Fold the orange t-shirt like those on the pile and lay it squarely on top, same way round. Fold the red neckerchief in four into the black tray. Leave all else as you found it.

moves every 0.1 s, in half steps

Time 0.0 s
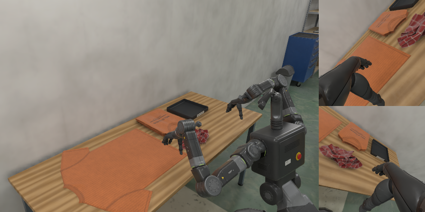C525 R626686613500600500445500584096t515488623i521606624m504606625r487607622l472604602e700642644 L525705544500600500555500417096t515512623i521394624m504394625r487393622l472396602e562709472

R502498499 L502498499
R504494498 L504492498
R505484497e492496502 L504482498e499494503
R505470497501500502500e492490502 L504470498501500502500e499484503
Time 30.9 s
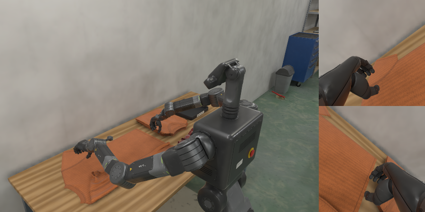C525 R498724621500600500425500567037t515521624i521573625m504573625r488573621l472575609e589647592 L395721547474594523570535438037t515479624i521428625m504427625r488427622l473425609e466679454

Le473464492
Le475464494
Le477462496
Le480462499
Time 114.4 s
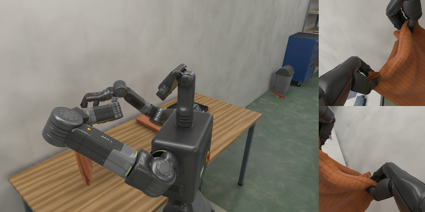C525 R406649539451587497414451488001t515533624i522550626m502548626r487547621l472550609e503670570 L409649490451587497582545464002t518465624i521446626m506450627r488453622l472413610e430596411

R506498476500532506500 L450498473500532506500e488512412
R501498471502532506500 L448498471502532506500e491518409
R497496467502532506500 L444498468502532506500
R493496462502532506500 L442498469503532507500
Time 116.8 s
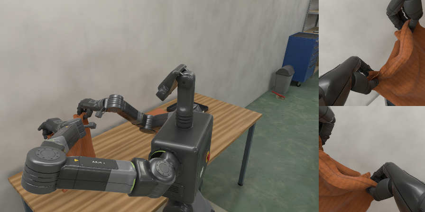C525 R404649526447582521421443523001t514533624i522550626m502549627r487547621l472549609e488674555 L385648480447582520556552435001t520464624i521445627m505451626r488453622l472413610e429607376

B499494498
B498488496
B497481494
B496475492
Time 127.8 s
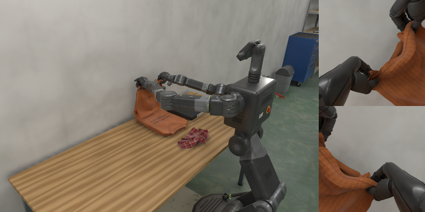C525 R501672722448570549445429543001t514534624i522550626m503549627r487548622l472549609e616671674 L467670686448570549518566427000t522463623i521445627m505452626r488453622l472413610e516643569

R534518469497500497500e531526510 L535520468
R534520469497500497500 L534520469497500497500
R532520470497500497500 L532524470497500497500
R532522473 L532524470497502497500
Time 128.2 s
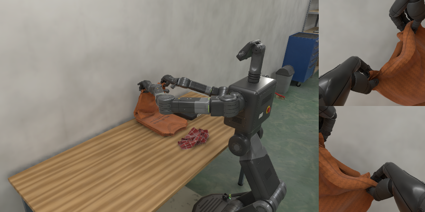C525 R508677716450572548443430544001t514534624i522550626m503549627r487548622l472549609e622677676 L473674680449571548519564426000t522463623i521445627m505452626r488453622l472413610e514646562

R532524473497500497500 L531526472497502497500
R532526473 L529526473497500497500
R531526474497500497500 L531528474497500497500
R528530474 L531530474e497514479
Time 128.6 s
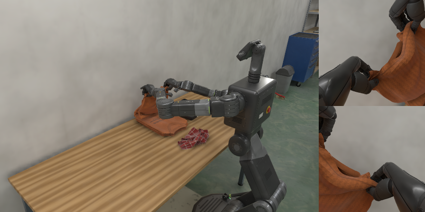C525 R514683711451573547442432545001t514534624i522550626m503549627r487548622l472549609e628683675 L479681675451573547520562425000t522463623i521445627m505452626r488453622l472413610e513650556

R529530476497500497500 L528534474497500497500
R528532477 L527534476
R526532479497500497500 L525534477497500497500
R524534478e522516494 L524532478
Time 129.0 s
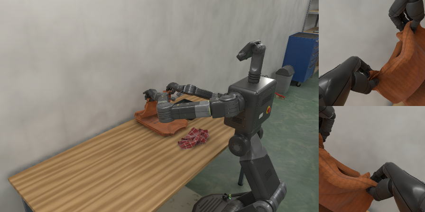C525 R519690706452575546441434546001t514534624i522550626m503549627r487548622l472549609e633688674 L484688670452575546521561424000t522463623i521445627m505452626r488453622l472413610e513653551

R519526482 L519526482499500499500
R515518489 L513518488
R507510493499500499500 L509510495
R504502499
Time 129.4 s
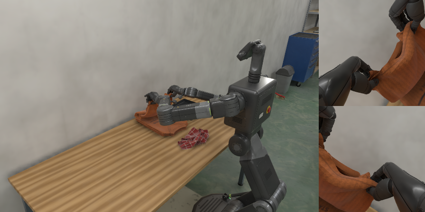C525 R521693704452575546441434546001t514534624i522550626m503549627r487548622l472549609e636691673 L486691668452575546522561424000t522463623i521445627m505452626r488453622l472413610e513656549

hold
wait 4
R500498500 L501498499
hold
hold
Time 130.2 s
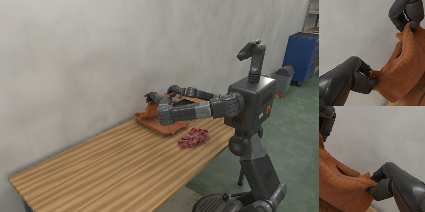C525 R520694704453575546440435547001t514534624i522550626m503549627r487548622l472549609e636690673 L486692668453575546522561423000t522463623i521445627m505452626r488453622l472413610e513656549

hold
hold
R507504496 L507504493497500500500
R513512491 L512512489
R519522485 L518522484
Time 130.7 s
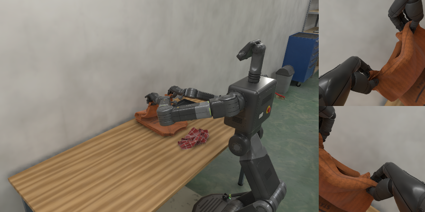C525 R522695703453575546440434546001t514534624i522550626m503549627r487548622l472549609e637691672 L488694667453576545522560423000t522463623i521445627m505452626r488453622l472413610e513657548

R522528480497500500500 L522530483499500499500
R525532477 L524534478
R527534476499502499500 L525534477499500499500
R527536476499502499500 L525536477499500499500
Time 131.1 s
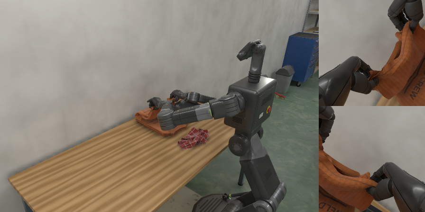C525 R526702699453576545440435548001t514534624i522550626m503549627r487548622l472549609e641696670 L492701663454577544522559422000t522463623i521445627m505452626r488453622l472413610e514661545

R525536477499500499500 L525536477499500499500e503516486
R525536477497500497500e524516494 L525538477
R525536477e523514493 L526538479497500500500
R525534477499500499500 L525538477496500498500
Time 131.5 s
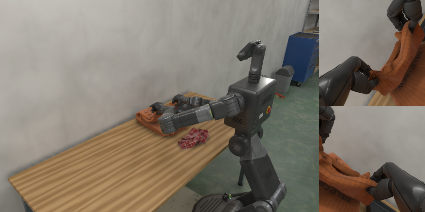C525 R531710694455578544439437549001t514534624i522550626m503549627r487548622l472549609e646699668 L497709658454577543523558421000t522463623i521445627m505452626r488453622l472413610e515665542

R528536477499500499500 L525536477497500497500
R526536479497500497500 L525536477497500497500
R525536477497500497500 L525536477497500497500
R525536477496500498500 L525536477497500497500
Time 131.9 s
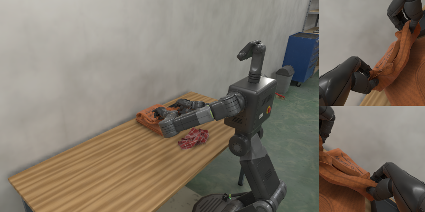C525 R536718689456579543438439549001t514534624i522550626m503549627r487548622l472549609e651703664 L502717654456579542524555420000t522463623i521445627m505452626r488453622l472413610e517669539

R525536477496500498500 L525538477497500497500
R525534480497500497500 L525536480497500497500
R523532481 L522532480
R521526484499500499500 L519526482499500499500
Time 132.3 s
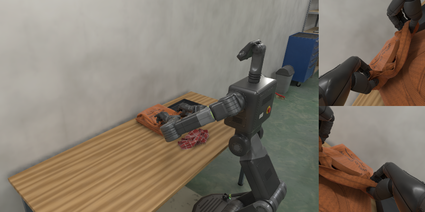C525 R541725685457580541437441551001t514534624i522550626m503549627r487548622l472549609e655706661 L506724649457581541525554420000t522463623i521445627m505452626r488453622l472413610e519674536

R515518486499500499500e511502498 L515518486499500499500
R507508493499500499500 L507508493
hold
hold
